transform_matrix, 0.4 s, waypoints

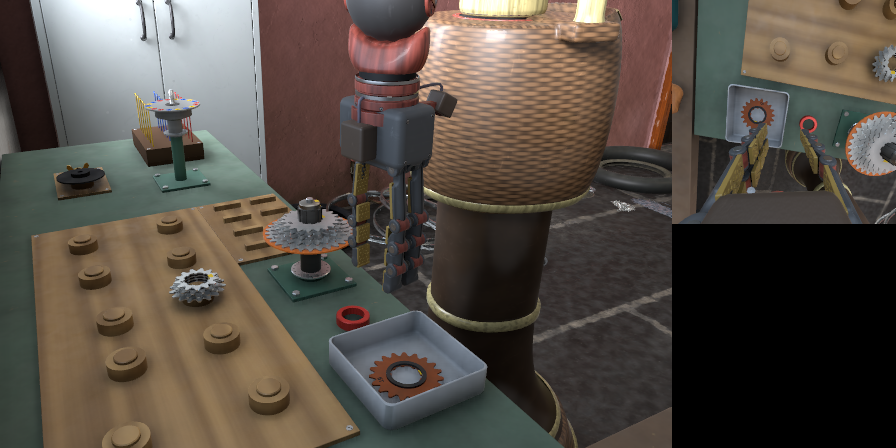R 398 527 116, 0 -1 -100, 49 -87 1, 52. Camera 554 1089 421, -17 -90 -41, -98 18 0
matrix: 0.874 0.486 -0.001 0.398 0.486 -0.874 -0.013 0.527 -0.007 0.011 -1.000 0.116; gripper: 0.052

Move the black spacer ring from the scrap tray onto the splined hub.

matrix: 0.874 0.486 0.002 0.381 0.486 -0.874 0.001 0.586 0.002 0.000 -1.000 0.070
